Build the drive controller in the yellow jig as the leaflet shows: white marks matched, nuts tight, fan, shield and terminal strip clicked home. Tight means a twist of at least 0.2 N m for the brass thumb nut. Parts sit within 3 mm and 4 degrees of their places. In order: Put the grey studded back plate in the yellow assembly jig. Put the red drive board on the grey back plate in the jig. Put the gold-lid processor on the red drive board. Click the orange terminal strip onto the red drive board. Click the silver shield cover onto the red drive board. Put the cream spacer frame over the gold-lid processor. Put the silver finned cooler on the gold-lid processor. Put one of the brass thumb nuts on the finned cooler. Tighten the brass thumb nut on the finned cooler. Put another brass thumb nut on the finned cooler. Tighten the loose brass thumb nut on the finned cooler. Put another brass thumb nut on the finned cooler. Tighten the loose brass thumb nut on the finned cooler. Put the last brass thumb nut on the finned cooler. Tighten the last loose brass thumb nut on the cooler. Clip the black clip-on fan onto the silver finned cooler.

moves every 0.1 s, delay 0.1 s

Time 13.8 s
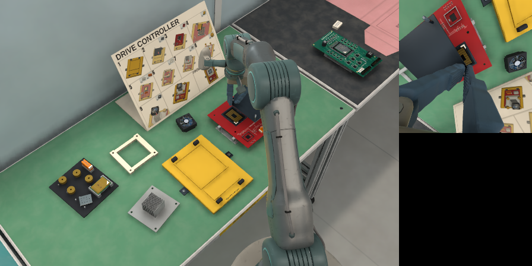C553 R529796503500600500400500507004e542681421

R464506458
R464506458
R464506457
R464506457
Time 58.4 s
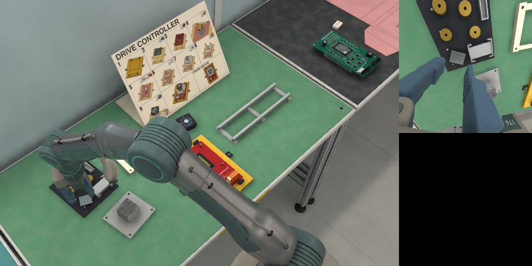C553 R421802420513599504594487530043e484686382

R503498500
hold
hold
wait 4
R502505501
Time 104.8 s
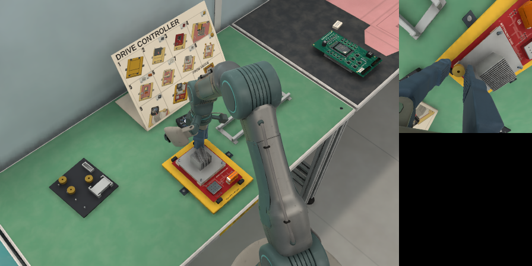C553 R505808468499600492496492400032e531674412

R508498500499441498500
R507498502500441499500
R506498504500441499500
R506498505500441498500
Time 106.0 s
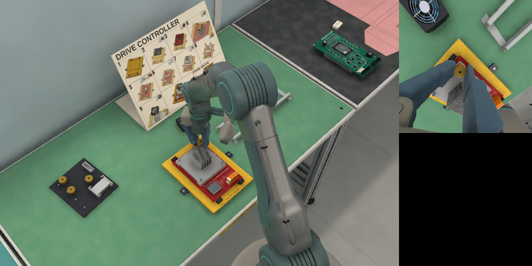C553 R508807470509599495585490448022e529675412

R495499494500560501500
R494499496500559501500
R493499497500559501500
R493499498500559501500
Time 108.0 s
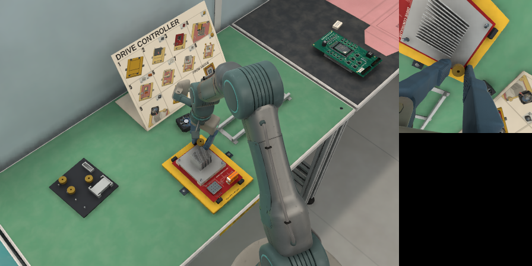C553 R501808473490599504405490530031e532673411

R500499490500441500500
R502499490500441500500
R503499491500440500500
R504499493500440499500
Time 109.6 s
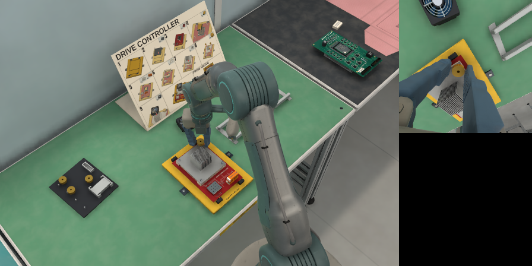C553 R509808472510599500599490501031e529674411

R500498499501498500500
R500499499500500500500
hold
R500499498
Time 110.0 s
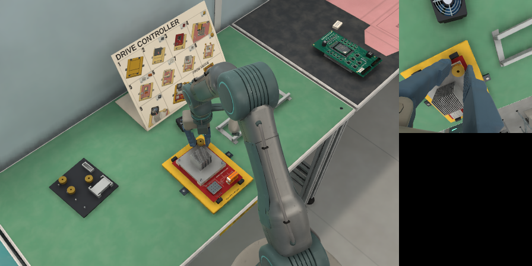C553 R509808472510599500599490503031e529674411

R500498498500501500469
R499498499
R497499499500502500500
R497500497500520500500
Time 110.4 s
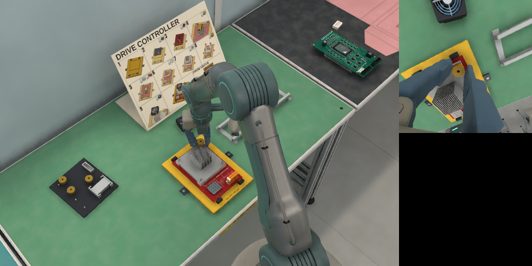C553 R509808472510599500599490501023e529674411

R498499494500543500500
R497499493500556501500
R496499493500559501500
R495499494500559501500
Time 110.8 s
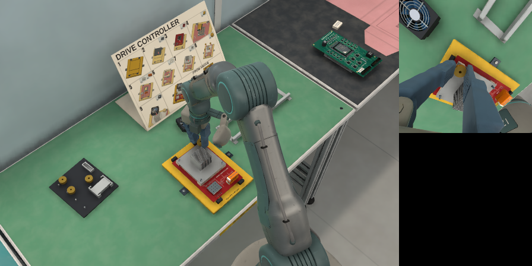C553 R508808470508599493574489433022e529675412

R494499495500559501500
R494499497500559501500
R493499498500559501500
R493499500501559501500
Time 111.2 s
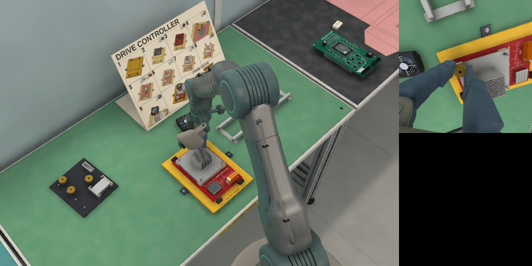C553 R505808468500599489495489401022e530676413

R494499501501559501500
R495499502501559501500
R495499504501559501500
R496499505501559501500
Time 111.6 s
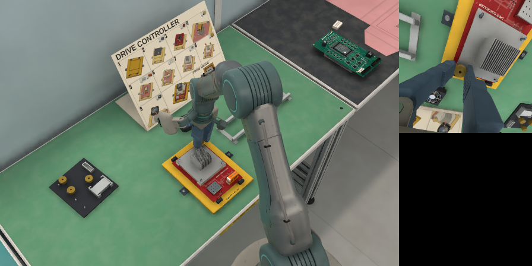C553 R503808470492599494419490442022e532674412

R498499505501559501500
R499499506501559501500
R500499506500559501500
R502499505500558501500
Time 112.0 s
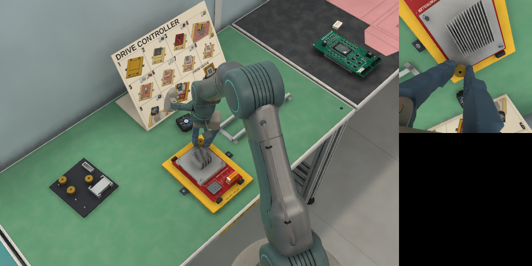C553 R502808472490600502404490526022e532673411

R503499505501556501510
R502499504501539501509
R499499502501516501500
R497499500500487500500
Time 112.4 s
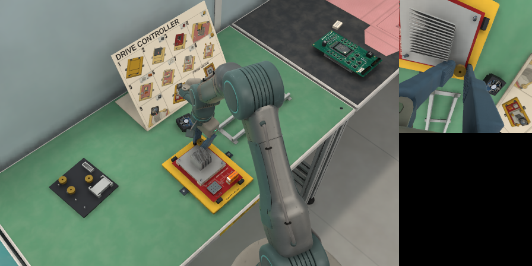C553 R503808474493599508433489574031e531673410

R496498495500461499500
R496498493501446500500
R497498491501441500500
R499499490500440500500
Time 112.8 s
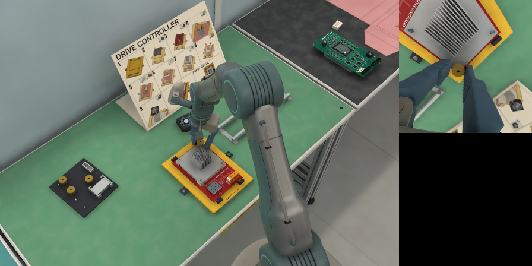C553 R501808472490599502401490512031e532673411

R501499490499441500500
R503499491500441500500
R505499492500441500500
R506499493500441499500
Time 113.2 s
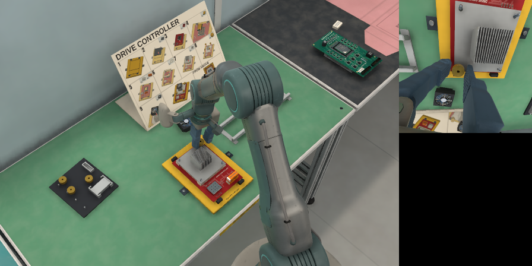C553 R502808469492599494428490431031e531674412

R507499494500441499500
R507499496500441499500
R508498498500441499500
R508498500500441499500
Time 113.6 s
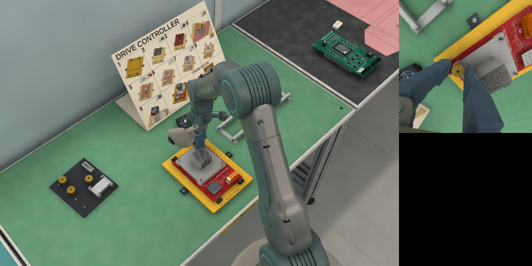C553 R506808468500600490508490401031e530675412

R508499502500441499500
R507499503500441499500
R506499504500441499500
R504498506501441499500
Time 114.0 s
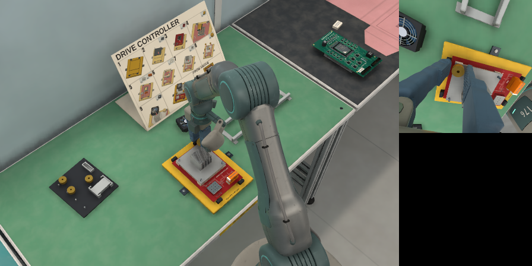C553 R509808469508600494582490444031e529675412

R503498507501441499469
R500499505501456499500
R498499501500481499500
R499499497500512499500
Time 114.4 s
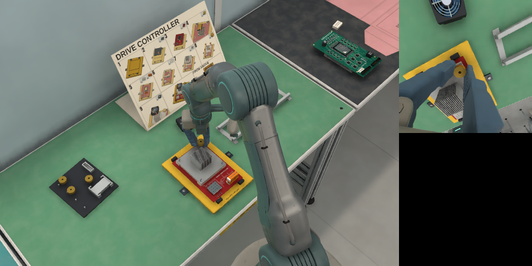C553 R509808472510599500599490503022e529675411

R499499494500539500500
R497499493500555501500
R496499493500560501500
R495499494500559501500
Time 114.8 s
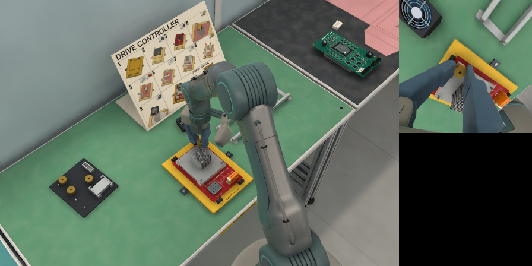C553 R508808470508599493576489436022e529676412

R494499495500559501500
R493499496500559501500
R493499498500559501500
R493499500500559501500
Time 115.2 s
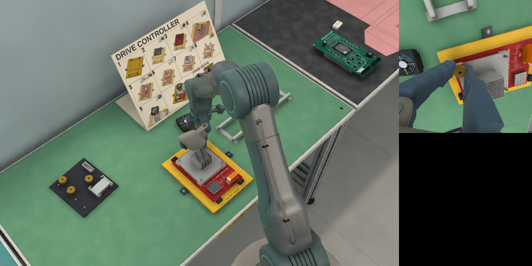C553 R505808468501599489499489401022e530676413

R493499501501559502500
R494499502501559501500
R495499504500559501500
R496499505500559501500
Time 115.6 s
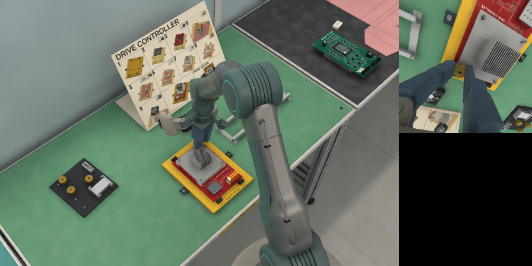C553 R503808469492599493422490438022e532675413

R497499505501559501500
R498499506501559501500
R500499506500559501500
R502499506500558501500
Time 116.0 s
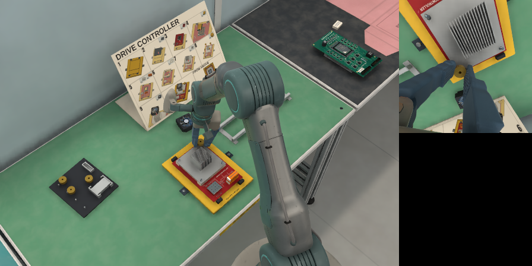C553 R502808472490600502403490522022e532673411

R503499505501557501500
R503499504501543500500
R502499501501521500500
hold
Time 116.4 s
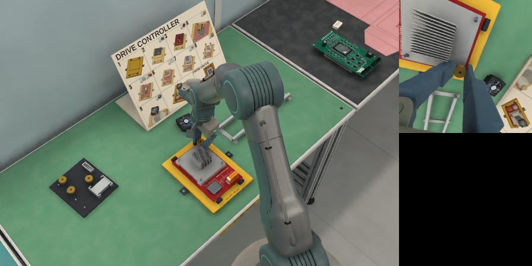C553 R503808474493600507433490574022e531673410

hold
hold
R499498501501500500510
R498498501501496500509
R496498498501476500500
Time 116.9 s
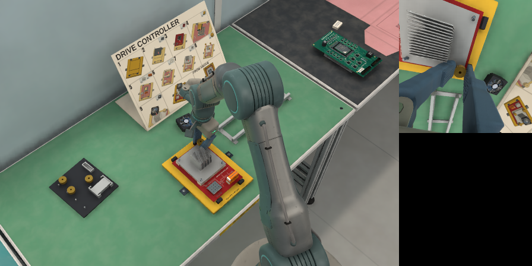C553 R503808474493599508433490574031e531673410

R495499494500455500500
R496499492500444500500
R498499492500441500500
R500499491500441500500
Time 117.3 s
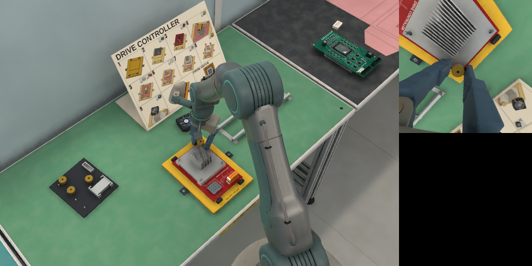C553 R501808472490599502402490517031e532673411

R502499490500441500500
R504499491500441500500
R505498492500441500500
R506499494500441499500
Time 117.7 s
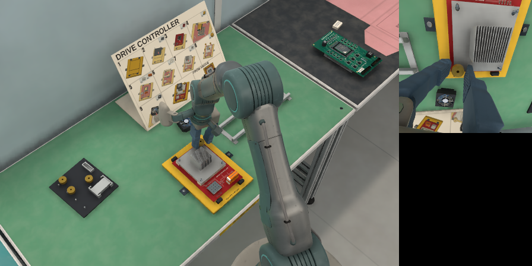C553 R502808469492599494425490434031e531674412

R507499495500441499500
R508499496500441499500
R508498498500441499500
R508498500500441499500
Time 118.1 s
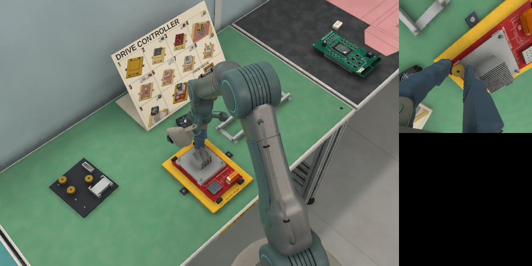C553 R505808468500600490504490401031e530675412

R508499502500441499500
R507499504500441499500
R505499505500441499500
R503499506501441499500
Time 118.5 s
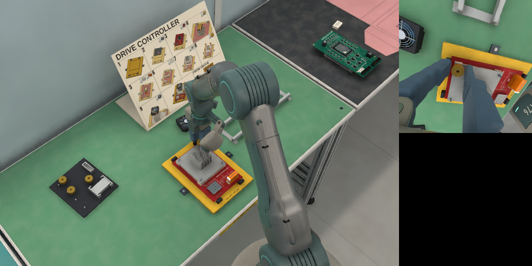C553 R509808469508600494580490441031e529675412

R502498506501443499469
R500498504501463499500
R498499500501489499500
R499499497500521500500
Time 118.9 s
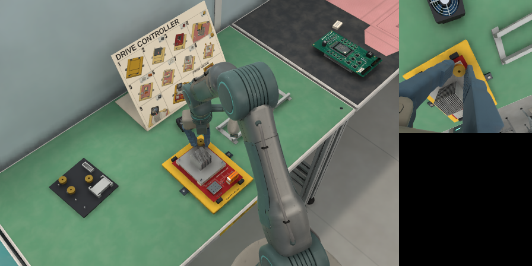C553 R509808472510599500599490502022e529674411

R498499494500546501500
R497499493500557500500
R496499494500560501500
R495499495500560501500
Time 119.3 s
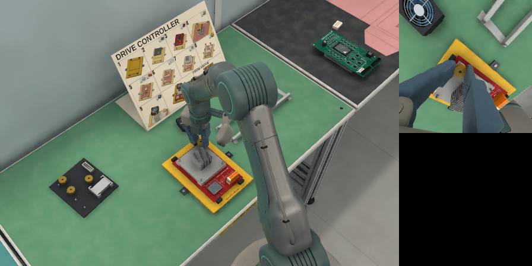C553 R508808470509599494580489440022e529676412

R495499496500559501500
R494499497500559501500
R493499498500559501500
R493499500500559501500
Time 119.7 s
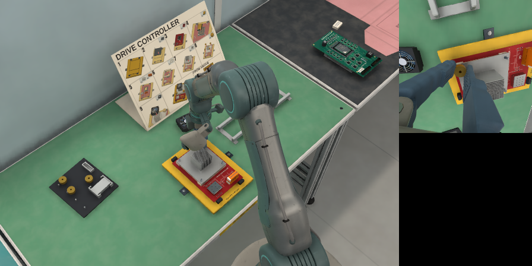C553 R505808469501599489503489401022e530676413

R494499501500559502500
R495499502501559502500
R495499503501559501500
R497499504500559500500
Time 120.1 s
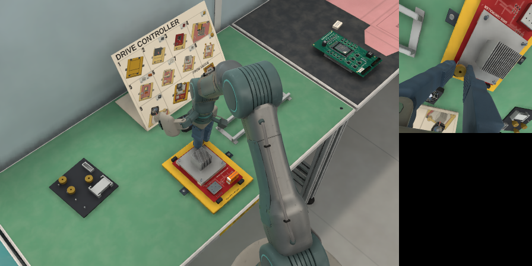C553 R503808470492599493425490435022e532674412

R498499505500559501500
R499499505500559501500
R500499505500559501500
R502499505500558501500
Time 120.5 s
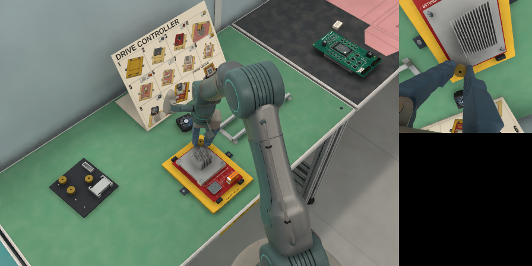C553 R502808472490599502402490518022e532673411

R502499504500555501510
R501499503501537501509
R499499502
R497498499500484500500
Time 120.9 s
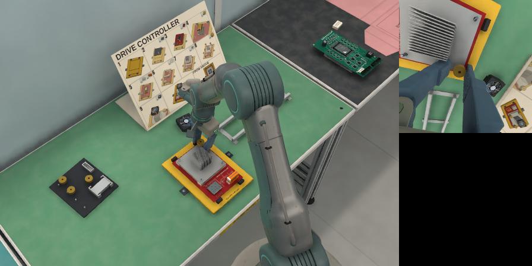C553 R503808474493599508433489574032e531673410

R496498495500458499500
R496498493500445499500
R497498491500441500500
R500499490500441500500
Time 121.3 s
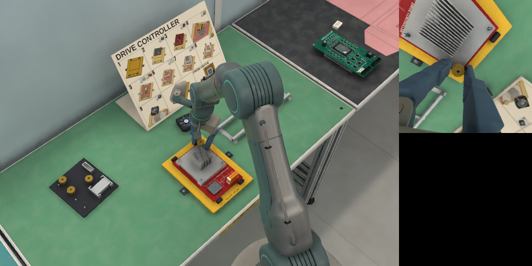C553 R501808473490600502403490521031e531673411

R502499490500441500500
R503499491500441500500
R504499493500440500500
R506499493500440500500
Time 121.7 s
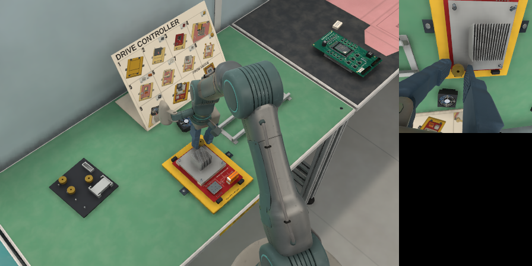C553 R502808469492599494422490438031e531674412

R507499494500441499500
R508499496500441499500
R508499498500441499500
R508499500500441499500
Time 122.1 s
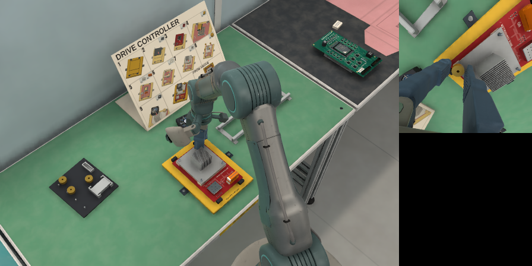C553 R505808468499600490500490400031e530675412

R508498502500441499500
R507498504500441499500
R506498505500441499500
R504499505501441499500
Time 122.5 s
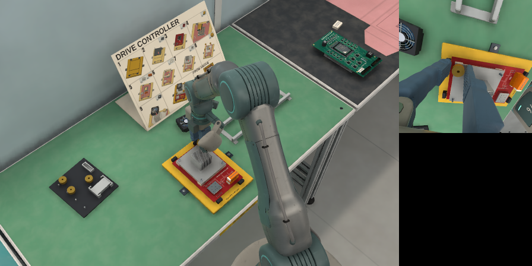C553 R508808469507600493577490438031e529675412

R502499506501442499500
R501498505501459499500
R501498501501483499500
R500499499
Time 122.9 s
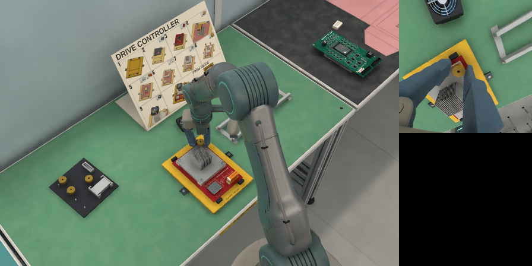C553 R509808472510599500599490502031e529674411

hold
R500499499500500500469
R499499499
R498499499500501500500
